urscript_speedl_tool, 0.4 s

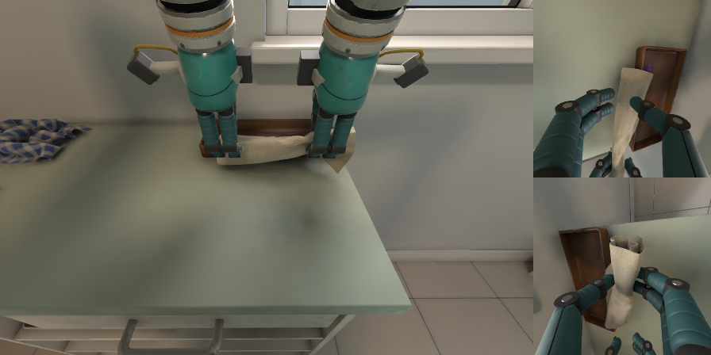R 80 164 277, 1 93 38, -1 38 -93, 18, tips 0 -18 145, 12 18 146, -12 18 146. L -57 162 276, 0 93 36, 1 -36 93, 21, tips 0 20 146, 12 -18 147, -12 -19 146. Base. Head 0 42. Camera 1049, 0 67 74, 100 0 0

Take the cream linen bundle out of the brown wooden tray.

speedl(in_tool([-0.009, 0.036, -0.003, -0.10, 0.00, 0.00]), a=5) # right
rq_move(250) # right
set_thumb([0.000, 0.000, 0.000]) # right
set_index([0.000, -0.003, 0.000]) # right
set_middle([0.000, -0.003, -0.001]) # right
speedl(in_tool([0.023, -0.027, -0.026, 0.20, 0.00, 0.00]), a=5) # left
rq_move(185) # left
set_thumb([0.000, 0.012, 0.000]) # left
set_index([0.000, -0.012, 0.000]) # left
set_middle([0.000, -0.012, 0.000]) # left
set_base([0.000, 0.000, 0.000])
set_head([0.00, 0.00])
